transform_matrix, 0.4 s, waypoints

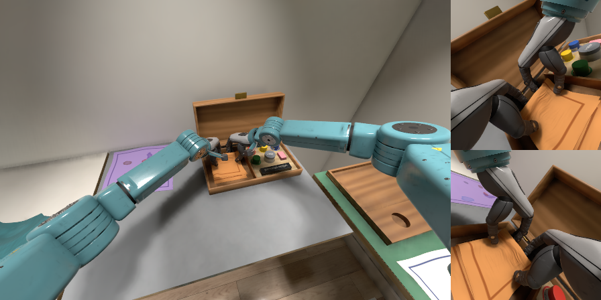R 634 -172 31, 4 17 -98, 92 38 10, 27, tips 15 26 124, 21 67 125, 4 68 125. L 634 -102 31, 5 -17 -98, -93 36 -11, 27, tips 15 -26 125, 21 -68 126, 4 -68 126. Base. Head -14 43. Camera 174 -20 523, 70 -18 -69, -25 -97 0
right matrix: -0.388 0.920 0.043 0.634 0.911 0.377 0.168 -0.172 0.138 0.105 -0.985 0.031; gripper: 0.027; thumb: 0.015 0.026 0.124; index: 0.021 0.067 0.125; middle: 0.004 0.068 0.125
left matrix: -0.374 -0.926 0.046 0.634 -0.916 0.362 -0.174 -0.102 0.144 -0.107 -0.984 0.031; gripper: 0.027; thumb: 0.015 -0.026 0.125; index: 0.021 -0.068 0.126; middle: 0.004 -0.068 0.126
base: 0.000 0.000 0.000
head: -0.249 0.759

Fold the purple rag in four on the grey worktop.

right matrix: -0.404 0.897 0.180 0.640 0.911 0.377 0.166 -0.173 0.081 0.231 -0.970 0.077; thumb: 0.015 0.025 0.124
left matrix: -0.391 -0.901 0.189 0.639 -0.916 0.359 -0.179 -0.102 0.093 -0.243 -0.965 0.080
